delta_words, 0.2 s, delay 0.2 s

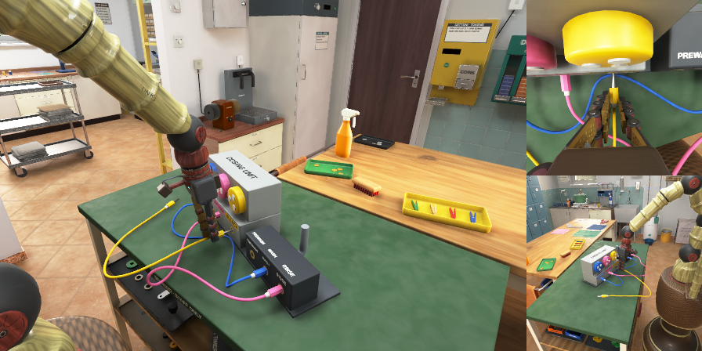R -129 477 653, 12 99 8, 50 1 -86, 14. Base. Camera 531, 0 43 90, 100 -1 0

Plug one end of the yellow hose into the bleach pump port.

R right 6 away 3 tipaway 0 close 14 B500500500
